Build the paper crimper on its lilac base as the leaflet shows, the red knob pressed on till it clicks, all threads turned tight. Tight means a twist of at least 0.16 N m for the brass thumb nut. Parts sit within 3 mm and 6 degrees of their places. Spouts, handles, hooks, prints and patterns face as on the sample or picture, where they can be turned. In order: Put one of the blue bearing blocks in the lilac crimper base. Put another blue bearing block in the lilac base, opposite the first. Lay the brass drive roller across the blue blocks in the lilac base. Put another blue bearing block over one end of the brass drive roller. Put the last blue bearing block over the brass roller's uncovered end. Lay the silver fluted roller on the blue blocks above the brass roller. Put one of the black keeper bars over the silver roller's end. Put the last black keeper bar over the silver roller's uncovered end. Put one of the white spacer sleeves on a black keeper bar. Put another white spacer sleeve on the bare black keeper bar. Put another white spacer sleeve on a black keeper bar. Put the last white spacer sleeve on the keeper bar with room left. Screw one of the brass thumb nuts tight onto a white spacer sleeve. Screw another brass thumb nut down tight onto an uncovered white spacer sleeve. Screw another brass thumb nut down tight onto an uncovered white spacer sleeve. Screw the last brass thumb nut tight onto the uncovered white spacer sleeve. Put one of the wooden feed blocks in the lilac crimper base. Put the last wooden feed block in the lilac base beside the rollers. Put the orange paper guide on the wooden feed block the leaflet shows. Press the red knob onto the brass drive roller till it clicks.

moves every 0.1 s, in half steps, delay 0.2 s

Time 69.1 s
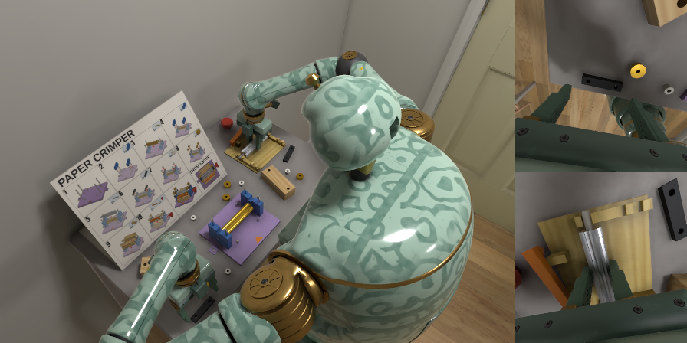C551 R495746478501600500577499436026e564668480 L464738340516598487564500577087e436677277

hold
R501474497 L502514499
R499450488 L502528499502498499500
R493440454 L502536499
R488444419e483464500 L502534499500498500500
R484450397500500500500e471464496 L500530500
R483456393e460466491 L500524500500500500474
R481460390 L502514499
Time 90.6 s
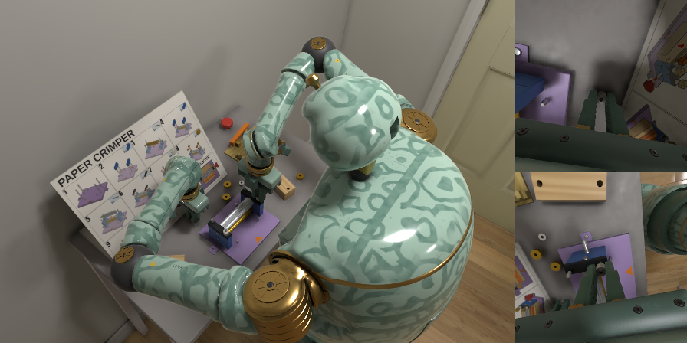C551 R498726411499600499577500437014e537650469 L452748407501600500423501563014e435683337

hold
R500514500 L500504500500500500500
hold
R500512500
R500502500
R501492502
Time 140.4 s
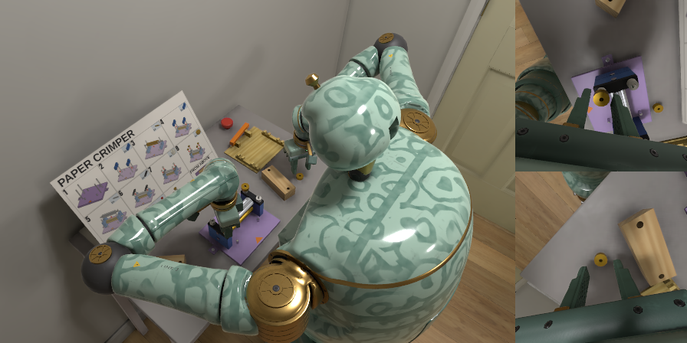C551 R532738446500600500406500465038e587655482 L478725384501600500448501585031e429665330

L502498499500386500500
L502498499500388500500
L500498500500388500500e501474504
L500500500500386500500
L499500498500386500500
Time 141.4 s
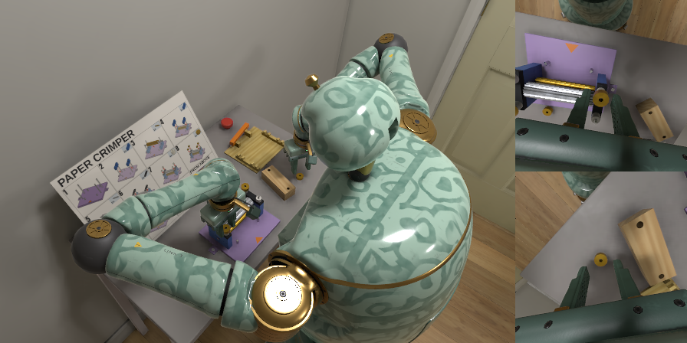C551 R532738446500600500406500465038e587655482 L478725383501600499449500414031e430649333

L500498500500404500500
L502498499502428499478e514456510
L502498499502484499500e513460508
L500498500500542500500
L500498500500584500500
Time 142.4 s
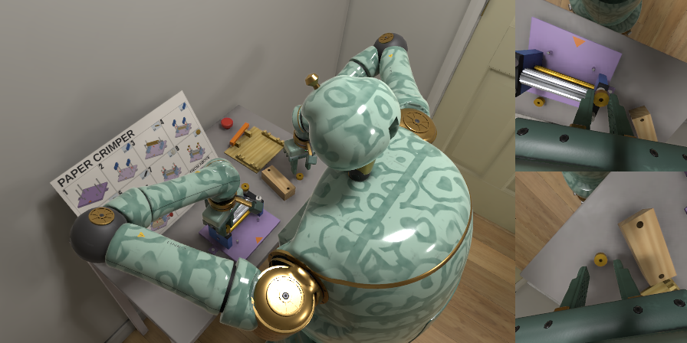C551 R532738446500600500406500465038e587655482 L477725383500600499431500427021e431646333

L497500499500614500500
L496500498500614500500
L496500498500614500500
L494500499500614500500e493534490
L494500499500614500500
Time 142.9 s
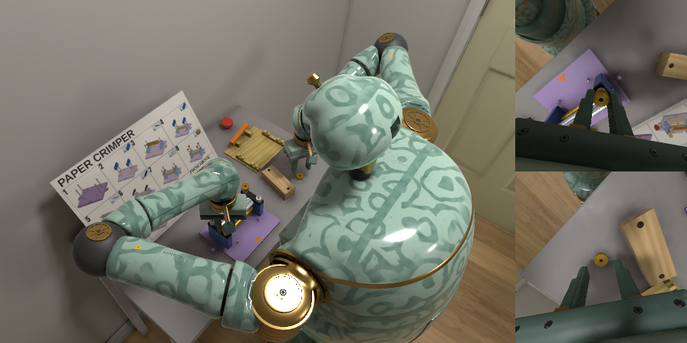C551 R532738446500600500406500465038e587655482 L477725383501600499402501521021e429653331

L494498499500612500500
L494500499501614502500
L494498499501614502500
L494498499501614502500e500532493
L494498499501614502500
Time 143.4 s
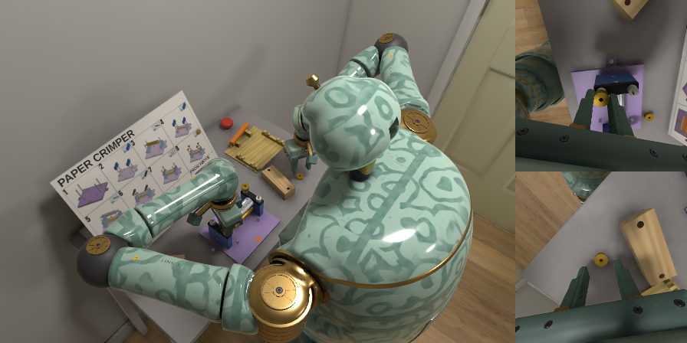C551 R532738446500600500406500465038e587655482 L477725383501600499468501595021e429661330

L494498499501614502500
L494498499501612502500
L494498499501612502500e504532495
L494498499501614502500
L494498499501614502500
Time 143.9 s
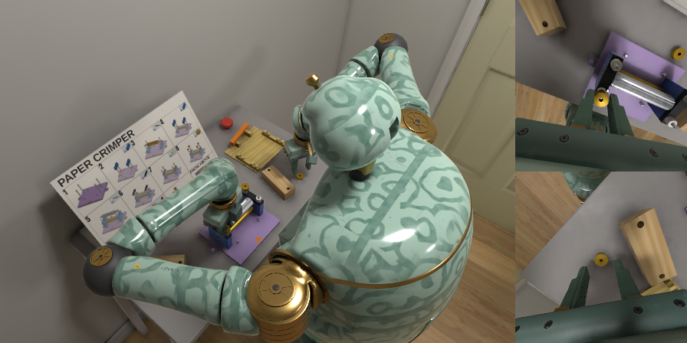C551 R532738446500600500406500465038e587655482 L477725384501600499564500577021e429670329

L493498500500614500500
L493498500500614500500e507534496
L494498502503614501500
L494500502503614501500
L493500500503610501500
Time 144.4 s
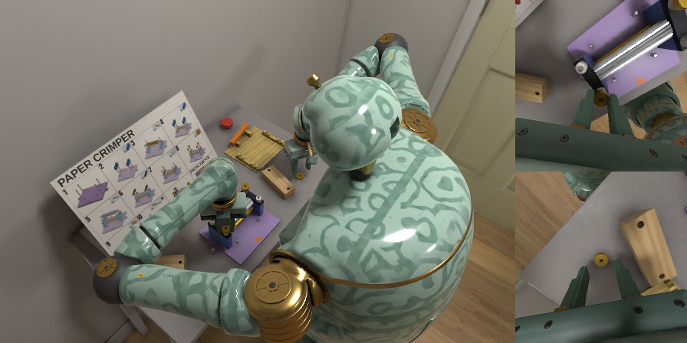C551 R532738446500600500406500465038e587655482 L477725384501600499599499485021e431678328

L493502500501596502500e511534498
L493502500501576502500
L493502500501544502500
L493502500501516502500
hold
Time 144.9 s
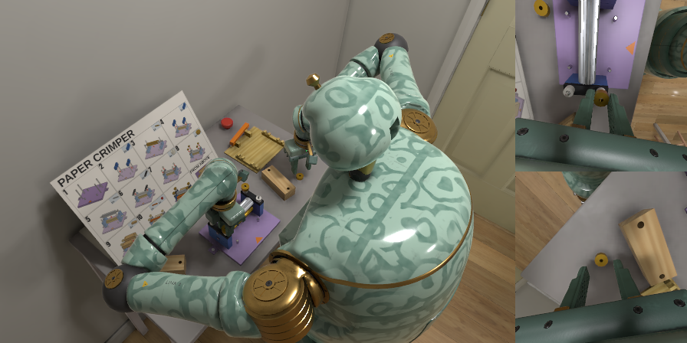C551 R532738446500600500406500465038e587655482 L478725384501600500562499421021e433685328

hold
L494502499499472503510
L494502499499440503500
L497502499498410501500
L503498498500396500500e492470503
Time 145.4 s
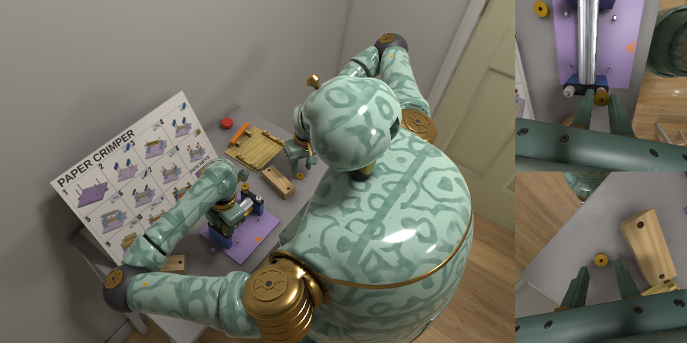C551 R532739446500600500406500465038e587655482 L477725384501600500575499434031e432683328

L504498499501388502500
L504498499501386502500
L502500499500386500500
L502498499500386500500e494472502
L502498499500386500500
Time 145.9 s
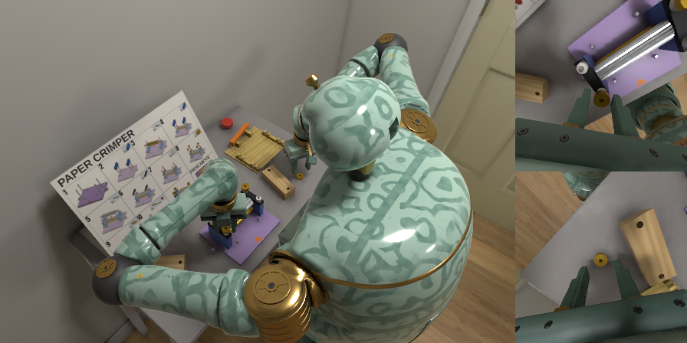C551 R532738446500600500406500465038e587655482 L477725384501600500596500527031e430675329

L503498498500386500500
L502500499500388500500
L500500500500388500500
L500498500500386500500
L502498499500386500500e498472504
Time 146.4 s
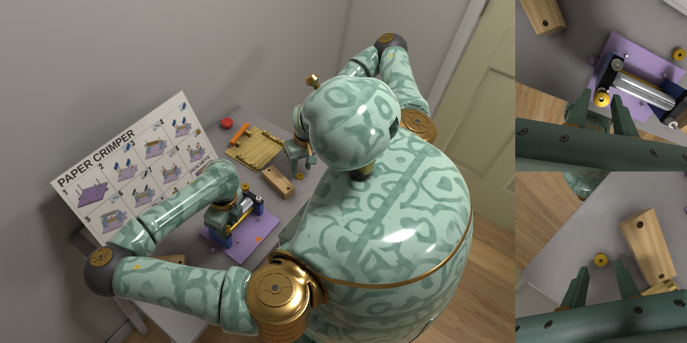C551 R532738446500600500406500465038e587655482 L477725383501600500527500596031e429666329

L502498499500388500500
L500500500500388500500
L500498500500386500500
L502498499500386500500
L502498499500386500500e503476505
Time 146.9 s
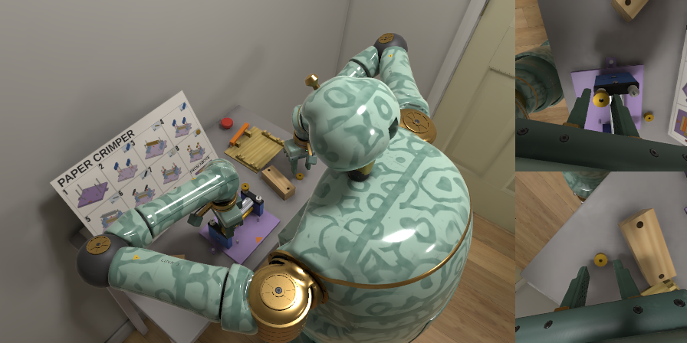C551 R532738446500600500406500465038e587655482 L477725383501600500432501573031e429658331

L500500500500386500500
L500500500500386500500
L500500500500386500500
L500498500500386500500
L502498499500388500500
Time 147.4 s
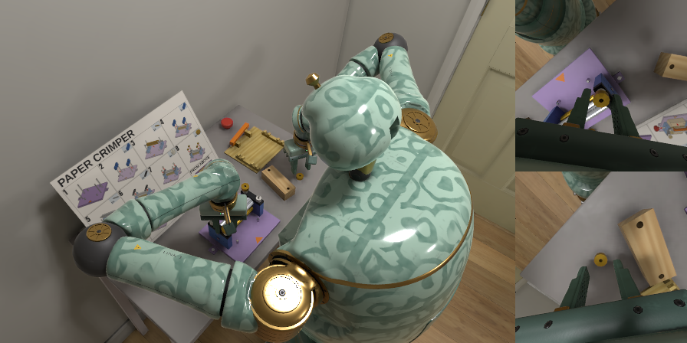C551 R532739446500600500406500465038e587655482 L478726383500600499402500479031e430651332

L502498499502388499500
L502498499502386499500e505476504
L499500498500386500500
L500500500500390500500
L500498500500404500500
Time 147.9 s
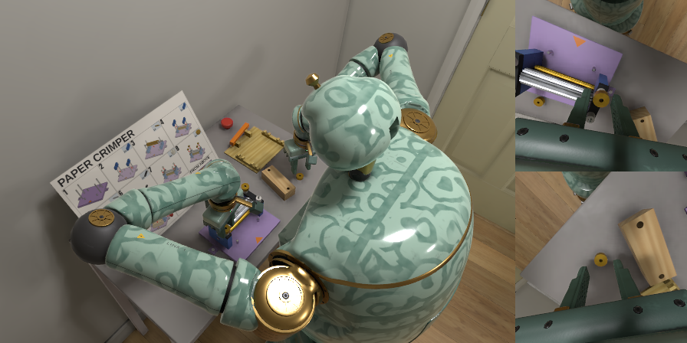C551 R532739446500600500406500465038e587655482 L478726383501600500467500406031e431643334

L502498499500428500478
L502498499500484500500
L500498500500542500500
L500498500500584500500
L500498500500604500500
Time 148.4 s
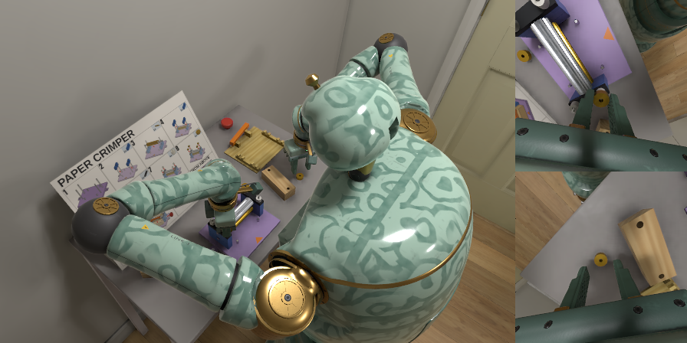C551 R532738446500600500406500465038e587655482 L478725383500600499502499400022e433640335

L500498500500612500500
L500498500500612500500
L497498499500612500500e492536488
L497500499500614500500
L497500499500614500500
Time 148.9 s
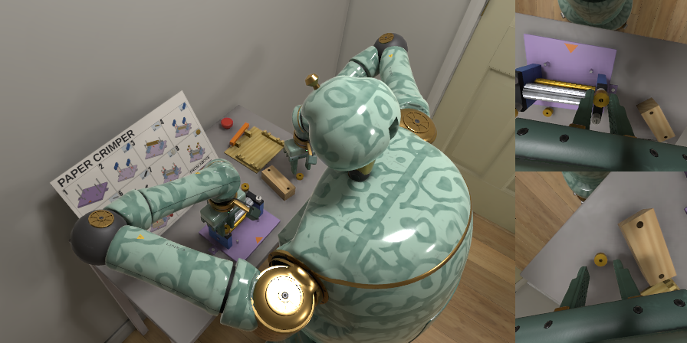C551 R532738446500600500406500465038e587655482 L477725383501600499418500443022e430647333

L498500497500614500500
L495500496500614500500
L495500496500614500500
L495500496500614500500e496532491
L493500497501614502500
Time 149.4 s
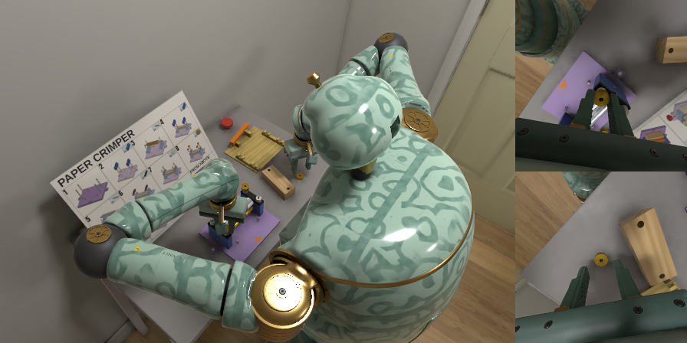C551 R532739446500600500406500465038e587655482 L478725384501600500409501541021e429655331

L493500497501612502500
L493498497499614503500
L493498497499614503500e499530496
L492498498499614503500
L492498498501614502500
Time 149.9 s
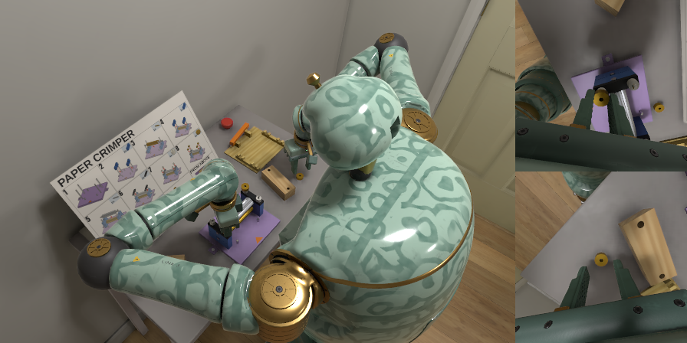C551 R532739446500600500406500465038e587655482 L478725384502600499488501599021e429663329

L493496500501614502500
L493496500501612502500
L493496500501614502500e504532495
L493496500503614501500
L494496502503614501500
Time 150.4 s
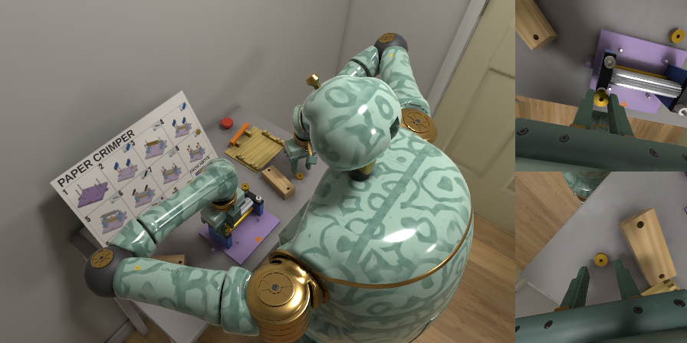C551 R532738446500600500406500465038e587655482 L478725383502600499571500570021e429669329

L492498503503614501500
L492498503503614501500
L492498503503614501500e509538496
L494500502501612502500
L494500502501598502500
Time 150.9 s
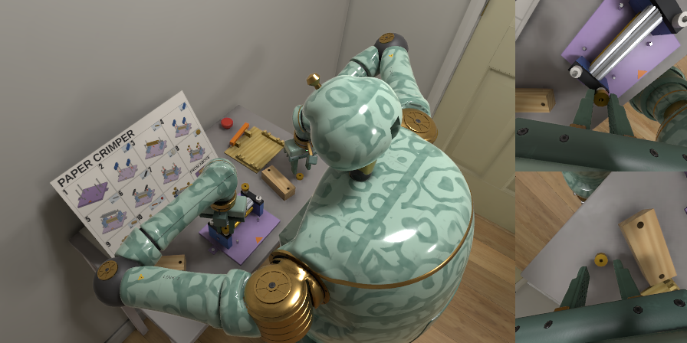C551 R532738446500600500406500465038e587655482 L477725384502600499597498476021e431677328

L494502502501578502500
L494502502501546502500
L494502502501520502500
hold
hold
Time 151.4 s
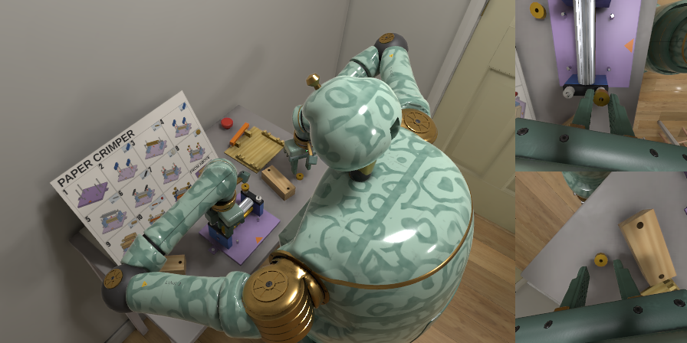C551 R532738446500600500406500465038e587655482 L477725384501600499561498421023e433684328

R500514500 L497500502501470502510
R498528501 L497500502501440502509
R501536502 L502500499500414500500e494480502
R503534501 L503500498500398500500
R502530499 L504500499501388502500
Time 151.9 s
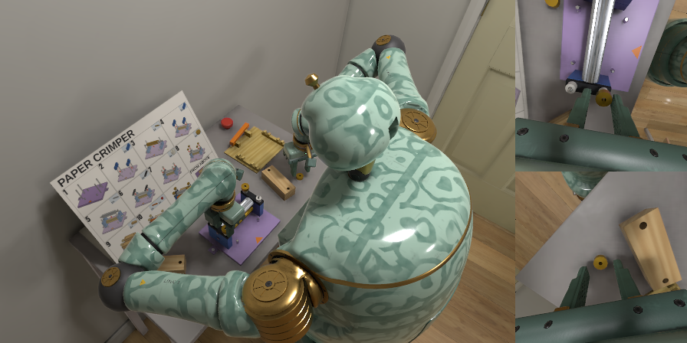C551 R531743446500600500406500465038e586657482 L477725384501600500585499447031e432681328

R500524500500500500474 L504498499500388500500
R500514500 L503498498500388500500
L502498499500388500500
L502500499500388500500e496474505
L502500499500388500500
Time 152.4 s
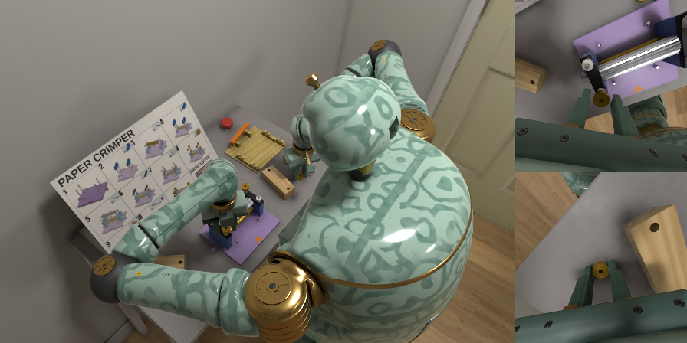C551 R532748446500600500406500465023e585660482 L477725384501600500590499544031e430672329

L502498499500388500500
L500498500500388500500
L500498500500388500500
L500500500500388500500e501474504
L500498500500388500500
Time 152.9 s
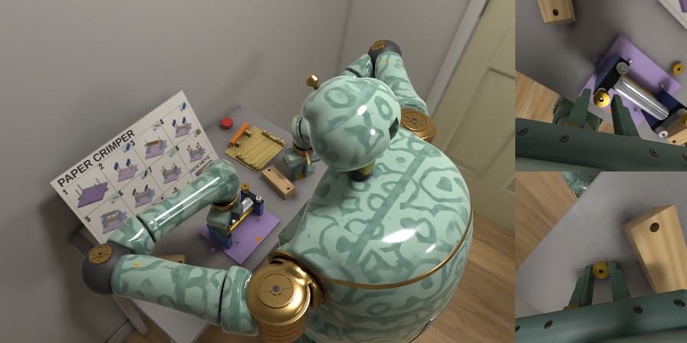C551 R532748446500600500406500465023e585660482 L478726383501600500510500600031e429664330

L502498499500388500500
L502500499500388500500
L500500500500388500500
L500498500500388500500
L500498500500388500500e501476504
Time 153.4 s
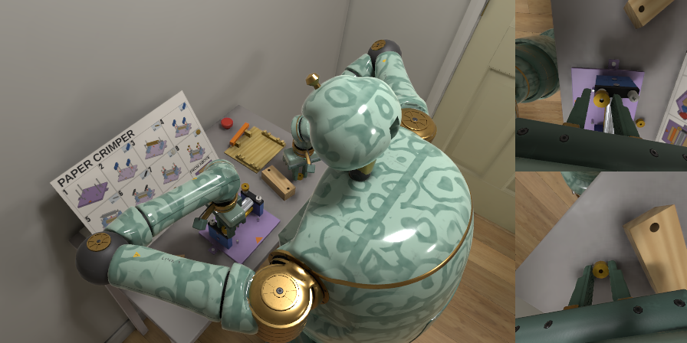C551 R532748446500600500406500465023e585660482 L478726383500600500427501569031e429658331

L500498500502388499500
L500500500502388499500
L502498499500388500500
L502498499499388498500
L500498500499388498500
